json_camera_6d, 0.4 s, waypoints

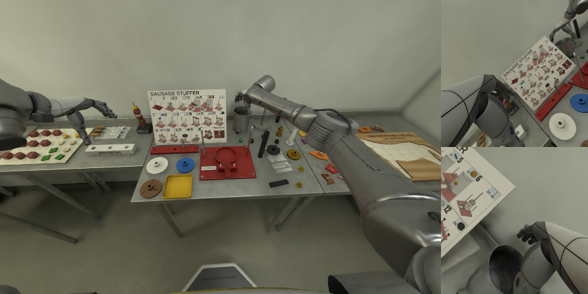R 129 -227 883, -5 59 81, -36 -76 54, 104, tips 7 -22 126, 25 125 127, 7 126 127, -11 126 124. L -405 -65 507, 4 56 83, -20 82 -54, 104, tips 9 10 133, 25 -112 135, 6 -113 135, -11 -113 131. Base. Head -3 46. Camera 636, 0 -69 -72
{"right": {"position": [0.129, -0.227, 0.883], "rotation": [-0.930, 0.266, -0.252, -0.363, -0.762, 0.536], "gripper": 0.104, "thumb": [0.007, -0.022, 0.126], "index": [0.025, 0.125, 0.127], "middle": [0.007, 0.126, 0.127], "ring": [-0.011, 0.126, 0.124]}, "left": {"position": [-0.405, -0.065, 0.507], "rotation": [0.979, 0.149, -0.142, -0.203, 0.816, -0.541], "gripper": 0.104, "thumb": [0.009, 0.010, 0.133], "index": [0.025, -0.112, 0.135], "middle": [0.006, -0.113, 0.135], "ring": [-0.011, -0.113, 0.131]}, "base": [0.000, 0.000, 0.000], "head": [-0.054, 0.803]}

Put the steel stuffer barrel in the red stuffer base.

{"right": {"position": [0.128, -0.227, 0.884], "rotation": [-0.930, 0.267, -0.252, -0.364, -0.761, 0.538], "gripper": 0.104, "thumb": [0.007, -0.023, 0.126], "index": [0.025, 0.125, 0.127], "middle": [0.007, 0.125, 0.127], "ring": [-0.011, 0.126, 0.124]}, "left": {"position": [-0.406, -0.065, 0.507], "rotation": [0.979, 0.149, -0.142, -0.203, 0.816, -0.541], "gripper": 0.104, "thumb": [0.009, 0.010, 0.133], "index": [0.025, -0.112, 0.135], "middle": [0.006, -0.113, 0.135], "ring": [-0.011, -0.113, 0.131]}, "base": [0.000, 0.000, 0.000], "head": [-0.054, 0.803]}
